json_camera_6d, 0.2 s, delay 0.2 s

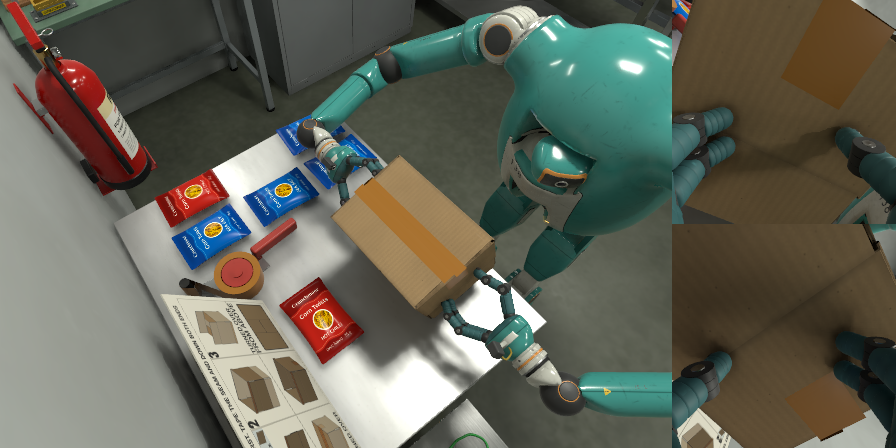R 78 -62 1000, 59 68 -44, 45 -73 -52, 74, tips 0 -47 145, 12 44 146, -12 44 146. L 250 131 873, -59 -68 43, 52 -73 -45, 73, tips 0 46 145, 12 -44 146, -12 -44 146. Base. Camera 987, -4 -52 -86
{"right": {"position": [0.078, -0.062, 1.000], "rotation": [0.672, -0.115, 0.731, 0.445, -0.726, -0.524], "gripper": 0.074, "thumb": [0.000, -0.047, 0.145], "index": [0.012, 0.044, 0.146], "middle": [-0.012, 0.044, 0.146]}, "left": {"position": [0.250, 0.131, 0.873], "rotation": [-0.620, 0.040, -0.784, 0.516, -0.732, -0.445], "gripper": 0.073, "thumb": [0.000, 0.046, 0.145], "index": [0.012, -0.044, 0.146], "middle": [-0.012, -0.044, 0.146]}, "base": [0.000, 0.000, 0.000]}

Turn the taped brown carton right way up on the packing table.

{"right": {"position": [0.083, -0.061, 0.991], "rotation": [0.802, -0.510, 0.311, -0.016, -0.539, -0.842], "gripper": 0.071, "thumb": [0.000, -0.043, 0.146], "index": [0.012, 0.044, 0.147], "middle": [-0.012, 0.045, 0.147]}, "left": {"position": [0.247, 0.121, 0.870], "rotation": [-0.809, 0.438, -0.392, 0.079, -0.581, -0.810], "gripper": 0.072, "thumb": [0.000, 0.044, 0.146], "index": [0.012, -0.044, 0.147], "middle": [-0.012, -0.045, 0.147]}, "base": [0.000, 0.000, 0.000]}
